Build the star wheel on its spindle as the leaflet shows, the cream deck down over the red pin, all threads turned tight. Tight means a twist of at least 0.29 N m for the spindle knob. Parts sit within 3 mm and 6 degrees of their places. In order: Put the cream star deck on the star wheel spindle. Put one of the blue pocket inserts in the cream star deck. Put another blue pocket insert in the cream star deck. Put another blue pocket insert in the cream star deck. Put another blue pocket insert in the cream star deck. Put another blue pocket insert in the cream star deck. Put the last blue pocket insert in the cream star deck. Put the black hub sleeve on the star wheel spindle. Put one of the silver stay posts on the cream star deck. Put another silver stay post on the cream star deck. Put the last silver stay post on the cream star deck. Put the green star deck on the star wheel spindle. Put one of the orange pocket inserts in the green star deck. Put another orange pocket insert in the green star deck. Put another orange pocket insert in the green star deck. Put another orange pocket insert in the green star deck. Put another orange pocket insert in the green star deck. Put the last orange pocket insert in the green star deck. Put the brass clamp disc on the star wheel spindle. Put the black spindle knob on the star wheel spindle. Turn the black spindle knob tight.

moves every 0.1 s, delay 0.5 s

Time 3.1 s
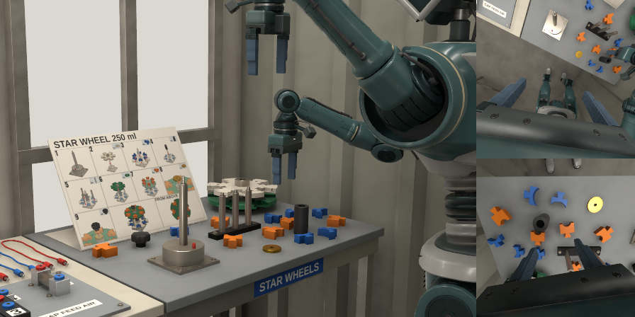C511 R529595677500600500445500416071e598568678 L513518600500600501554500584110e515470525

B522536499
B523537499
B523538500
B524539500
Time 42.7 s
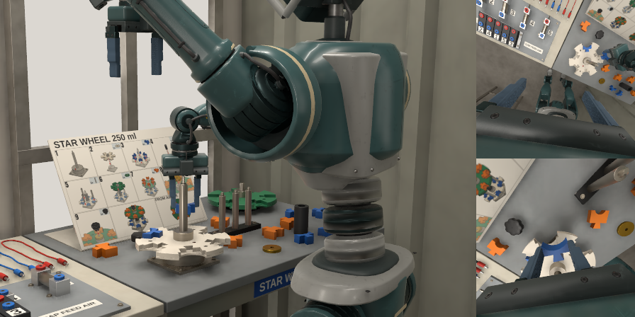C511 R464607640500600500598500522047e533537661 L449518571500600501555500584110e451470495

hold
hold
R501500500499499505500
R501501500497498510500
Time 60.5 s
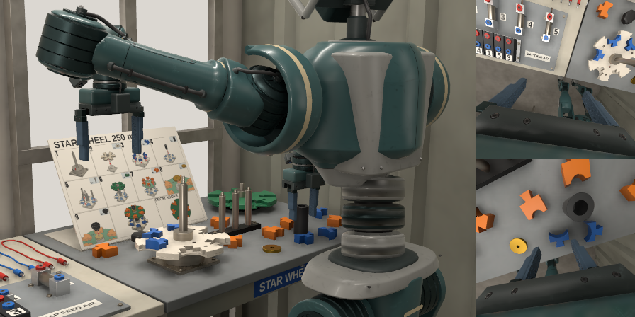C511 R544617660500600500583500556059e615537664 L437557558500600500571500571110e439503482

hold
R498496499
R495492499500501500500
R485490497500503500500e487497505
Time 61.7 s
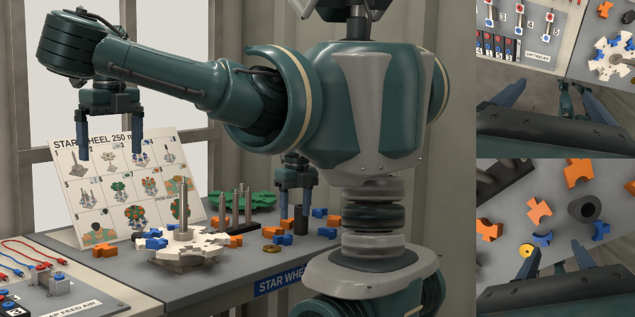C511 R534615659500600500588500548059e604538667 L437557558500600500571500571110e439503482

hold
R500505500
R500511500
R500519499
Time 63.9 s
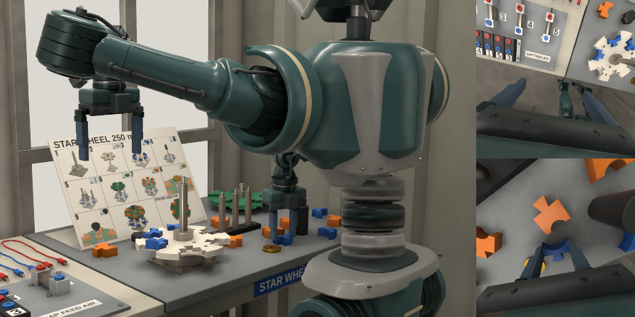C511 R530628658500600500589500546047e598544666 L437557558500600500571500571110e439503482

R473468472500460500500
R470471469500456499500
R469473468500455499500
R469474468500455500500
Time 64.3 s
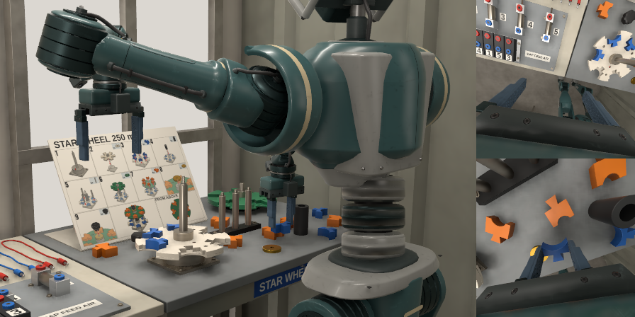C511 R527616654500600500579500561047e597539668 L438557558500600500571500571110e439503482

R469474468500455500500
R469475468500454500500e458485493
R469476468500454500500
R469477468500454500500
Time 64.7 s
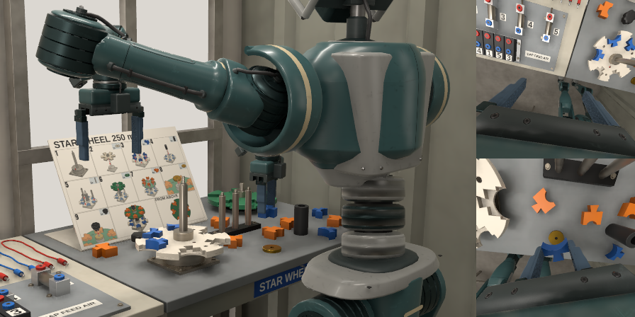C511 R515604642500600500529500596047e583535668 L437557558500600500571500571110e439503482

R469478468500455500500
R469479468499455500500
R470484468500455500500
R470492469500455500500
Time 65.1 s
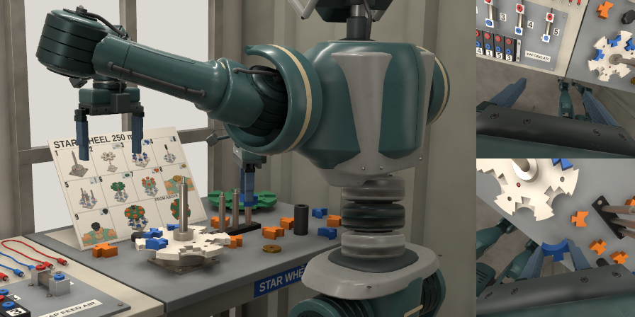C511 R502593628500600501465500594047e566530665 L437557558500600500571500571110e439502482

R471507470500458500500
R473523473500461500500
R477540476500465501500
R480549479499470501500
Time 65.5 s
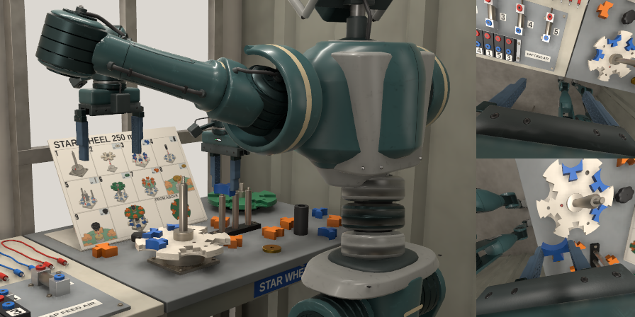C511 R489585615500600500415500553047e549526658 L437557558500600500571500571110e439502482

R485548484499477501500
R489541489500484501500
R494529495500492501500
R498518498500497500500
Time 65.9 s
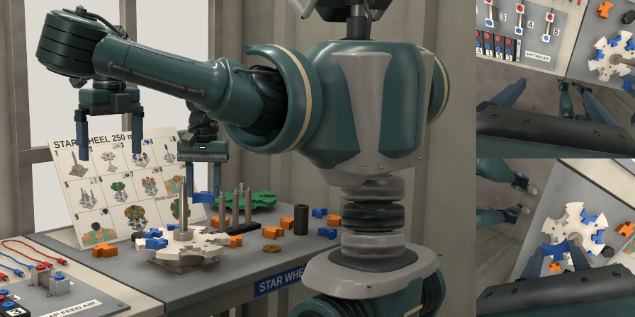C511 R478593603501600501400501499047e536530648 L437557558500600500571500571110e439502482

R500507500
hold
hold
hold
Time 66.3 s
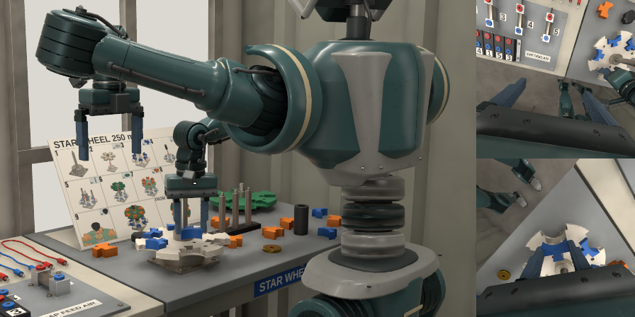C511 R473610598500600500403500474047e532539641 L437557558500600500571500571110e439502482

R500501501501500497500
R501501501502500492500
R501502500503500491500
R500504499502500494500
R500504499500500499500
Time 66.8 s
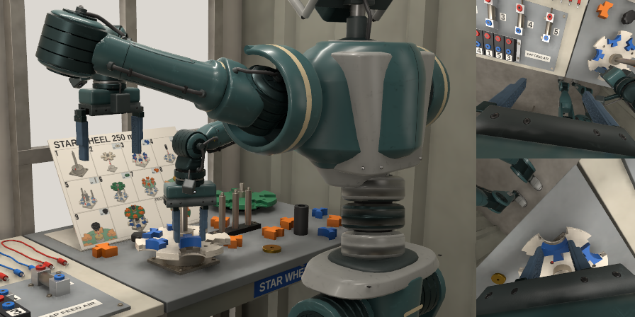C511 R473612598500600500404500474047e531540641 L437557558500600500571500571110e439502482

R499502500
R499502501499500504500
R500503501498500508500
R501504501498500509500
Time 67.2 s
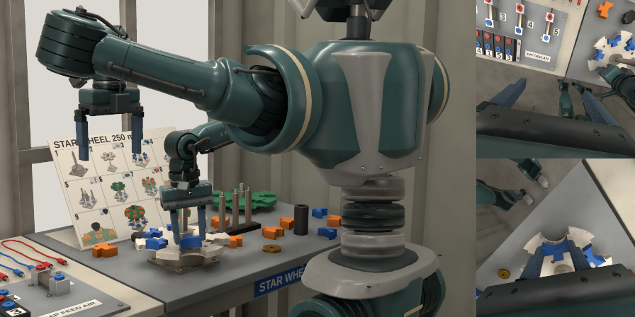C511 R473613598510599503404511474047e528541636 L437557558500600500571500571110e439502482

R501505501
R500506500
R500505500
R500503500
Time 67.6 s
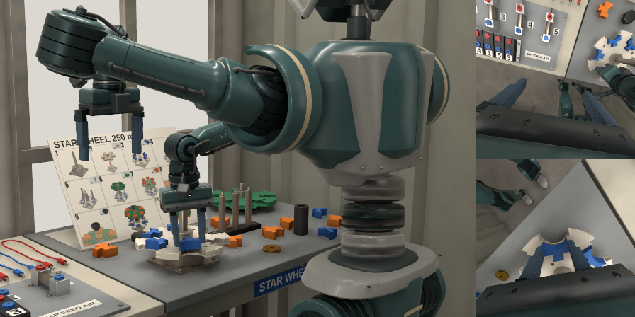C511 R473614598504600501404504473047e530541639 L437557558500600500571500571110e439502482

R500502500500500500512
hold
R500501500
hold
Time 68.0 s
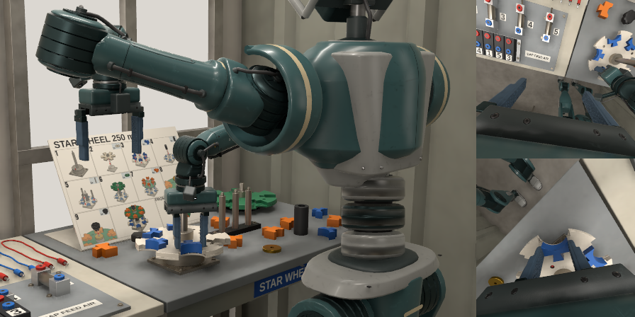C511 R473616598500600500404500474047e532542640 L437557558500600500571500571110e439502482

hold
hold
R500494500
R501486501
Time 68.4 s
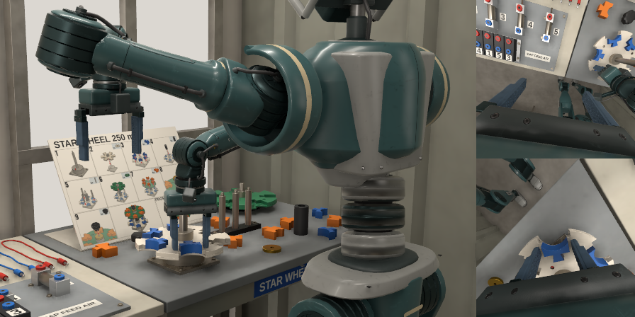C511 R473617598500600500404500474059e532543640 L437557558500600500571500571110e439502482

R505473504
R511463509
R521459518
R530463526
R540474534
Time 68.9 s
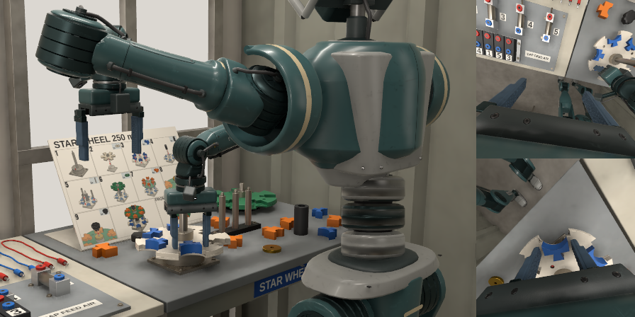C511 R473614598500600500404500473059e532541641 L437557558500600500571500571110e439502482

R547487538
R551498541500501499500
R552504542500503499500
R552507543500508499500
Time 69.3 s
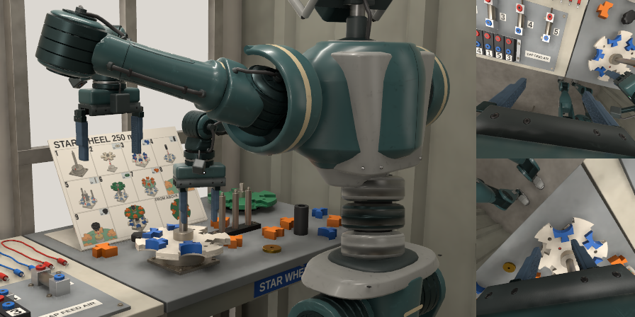C511 R481598605500600500404500474059e539532651 L437557558500600500571500571110e439502482

R552508543500515500500
R552508543500525500500
R552509543500532499500e567498504
R551510542500535499500e566498498
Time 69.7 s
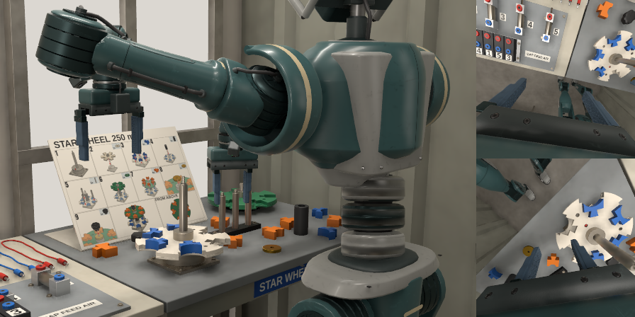C511 R501595622500600500403500475059e562529664 L437557558500600500571500571110e439502482

R551511542500536500500e565498492
R551512542500537500500
R551513542500537500500
R549517541500535499500
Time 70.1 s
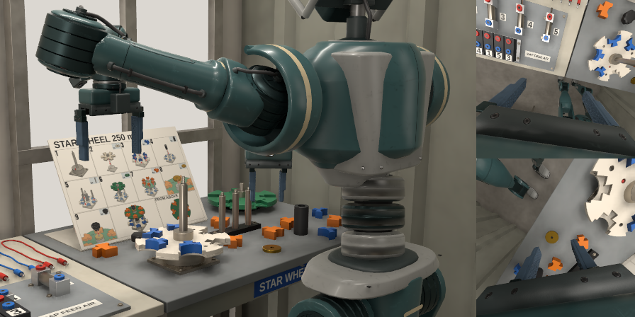C511 R523599640500600500400500508059e590530669 L438557558500600500571500571110e439503482

R545521538500532499500
R535526529500526500500
R525528521500518500500
R514524512500510500500
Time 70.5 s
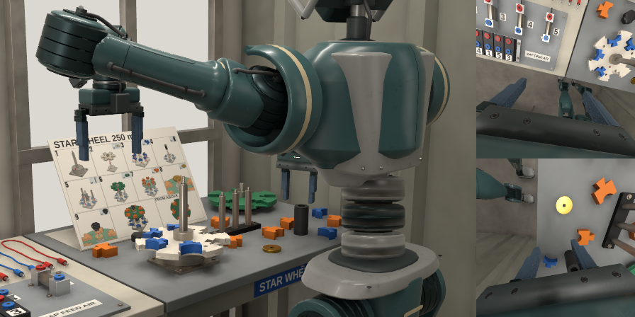C511 R544603657499600500418499557059e616529664 L437557558500600500571500571110e439503482

R506517506501505500500
R502508501
hold
R500500500
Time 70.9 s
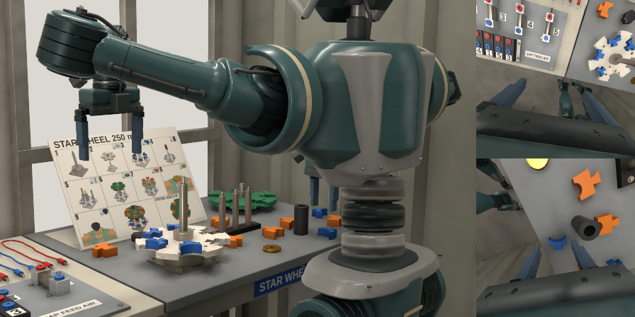C511 R560614670500600500445500584059e628530659 L438557558500600500571500571110e439503482

hold
R499501500
R499505500
R498511500
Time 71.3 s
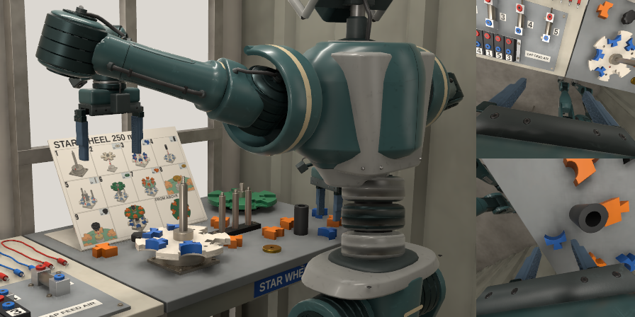C511 R562618671500600500449499586059e628531659 L437557558500600500571500571110e439503482

R498518500
R498522499499499500500
R499519499
R499512500
R500505500
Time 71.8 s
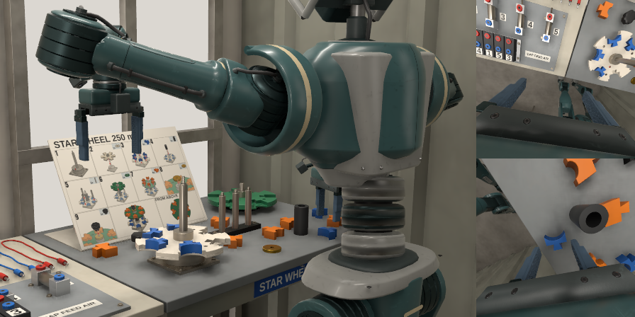C511 R561620671500600501449499586059e627532659 L437557558500600500571500571110e439503482

hold
R500500500
R500500500500500500477
hold
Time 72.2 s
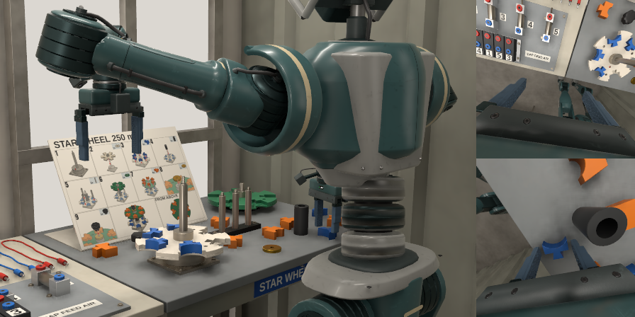C511 R561627671500600500448500586059e624535660 L437557558500600500571500571110e439503482

hold
hold
hold
hold
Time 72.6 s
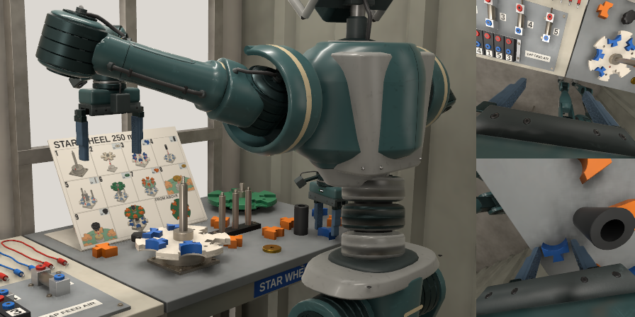C511 R561628671500600500448500586059e624535660 L437557558500600500571500571110e439503482

R500494500
R500486500
R498473499501498500500
R494464496500494500500e507487498
R486457489500487499500
R477457482500480499500
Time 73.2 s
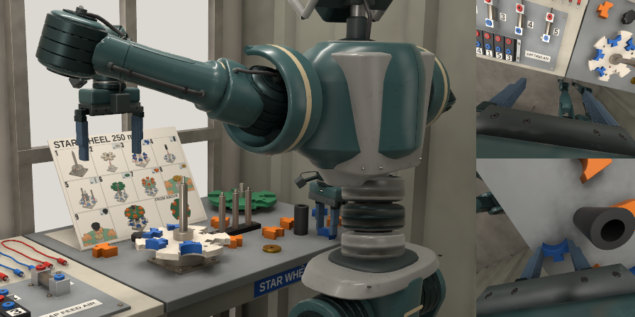C511 R561628671500600500448500586047e624535661 L437557558500600500571500571110e439503482

R467466473500470500500
R459478467500462500500
R453488463500457500500
R451494461500455500500e444501517
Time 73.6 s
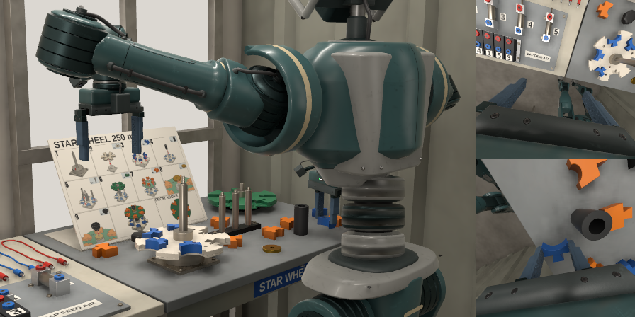C511 R559616670499600500443500582047e626530660 L438557558500600500571500571110e439502482

R450498459500454500500e439501514
R450500460500454500500e436502509
R450501460500455500500e435504503
R450502460500455500500e434504497
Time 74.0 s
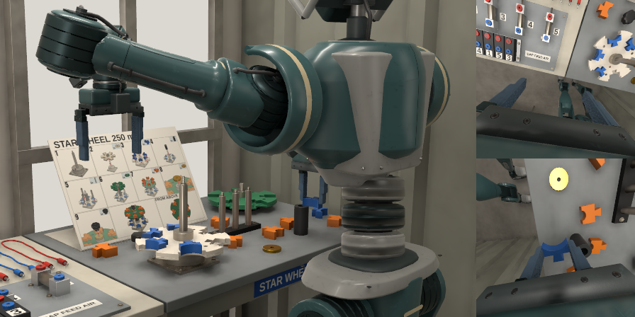C511 R544603658500600500413500549047e614530665 L438557558500600500571500571110e439502482

R450503460499454500500e434502491
R450505460499454500500
R451507461500455501500
R454509462500457501500
